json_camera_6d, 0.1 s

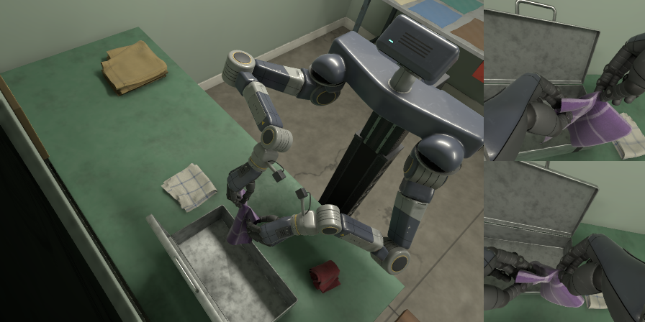R 3 126 1072, 6 73 68, -96 22 -15, 0, tips 14 48 121, 21 58 126, 4 56 125, -13 52 122, -27 54 110. L 35 187 1085, -58 -11 81, 73 -50 46, 0, tips 16 -44 122, 21 -58 126, 4 -57 125, -12 -51 122, -28 -53 109. Base. Camera 2041, 10 -59 -80
{"right": {"position": [0.003, 0.126, 1.072], "rotation": [0.260, 0.647, -0.717, -0.963, 0.223, -0.149], "gripper": 0.000, "thumb": [0.014, 0.048, 0.121], "index": [0.021, 0.058, 0.126], "middle": [0.004, 0.056, 0.125], "ring": [-0.013, 0.052, 0.122], "little": [-0.027, 0.054, 0.110]}, "left": {"position": [0.035, 0.187, 1.085], "rotation": [-0.360, -0.857, -0.370, 0.733, -0.505, 0.457], "gripper": 0.000, "thumb": [0.016, -0.044, 0.122], "index": [0.021, -0.058, 0.126], "middle": [0.004, -0.057, 0.125], "ring": [-0.012, -0.051, 0.122], "little": [-0.028, -0.053, 0.109]}, "base": [0.000, 0.000, 0.000]}

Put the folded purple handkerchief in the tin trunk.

{"right": {"position": [0.006, 0.132, 1.069], "rotation": [0.372, 0.609, -0.701, -0.926, 0.296, -0.234], "gripper": 0.000, "thumb": [0.018, 0.068, 0.111], "index": [0.020, 0.040, 0.118], "middle": [0.004, 0.050, 0.122], "ring": [-0.013, 0.052, 0.122], "little": [-0.027, 0.054, 0.110]}, "left": {"position": [0.038, 0.194, 1.079], "rotation": [-0.375, -0.863, -0.338, 0.738, -0.499, 0.454], "gripper": 0.000, "thumb": [0.019, -0.065, 0.111], "index": [0.020, -0.040, 0.119], "middle": [0.004, -0.050, 0.121], "ring": [-0.012, -0.052, 0.122], "little": [-0.027, -0.054, 0.109]}, "base": [0.000, 0.000, 0.000]}
